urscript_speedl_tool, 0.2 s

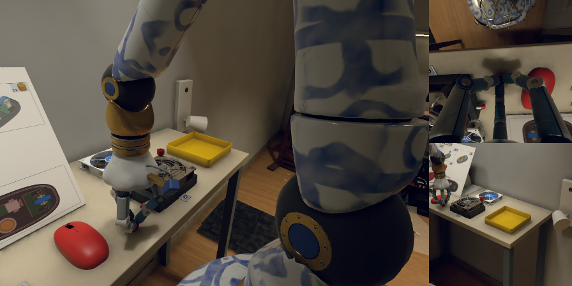R -120 317 341, 0 100 0, -89 0 -46, 8, tips 0 -10 142, 12 6 143, -12 5 143. Base. Camera 342, 4 38 92, 99 -11 0

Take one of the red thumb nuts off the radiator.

speedl(in_tool([0.000, 0.000, 0.000, 0.00, 0.00, 0.00]), a=5)
rq_move(193)
set_thumb([0.000, -0.031, 0.004])
set_index([0.024, 0.015, 0.007])
set_middle([-0.022, 0.015, 0.006])
set_base([0.000, 0.000, 0.00])
